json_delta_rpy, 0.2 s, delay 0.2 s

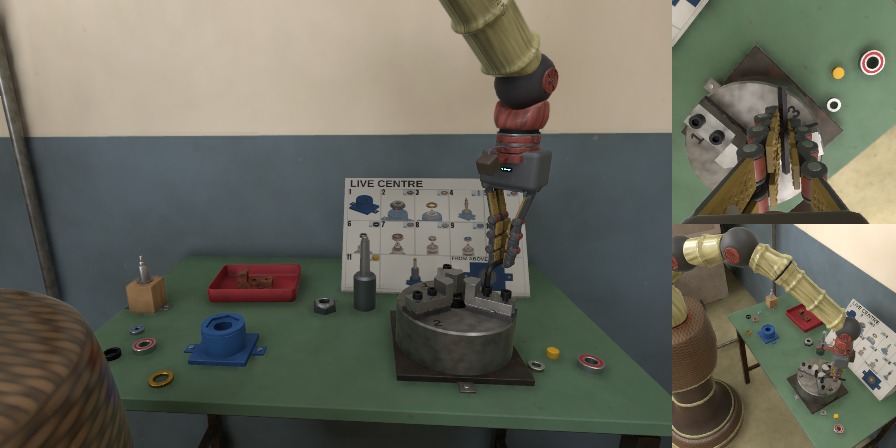R 604 -502 926, 5 0 -100, -58 -82 -3, 6. Base. Camera -81 -373 1168, 93 22 -28, 23 -97 -1

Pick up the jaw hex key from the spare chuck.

{"arm": {"position": {"x": 1.4, "y": 1.7, "z": -0.5}, "rotation": {"roll": -0.5, "pitch": -0.1, "yaw": 1.0}, "grip": 0.00}}
